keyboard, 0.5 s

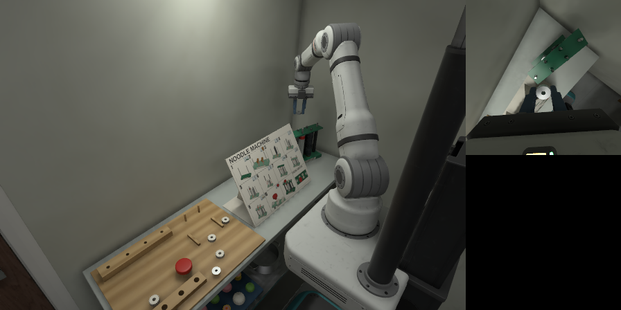R 296 506 1198, 0 100 0, 100 0 -10, 28. Base. Camera 810, -2 53 85, 100 4 0

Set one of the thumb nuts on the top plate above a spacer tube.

> d92 f50 w80 q6 x28
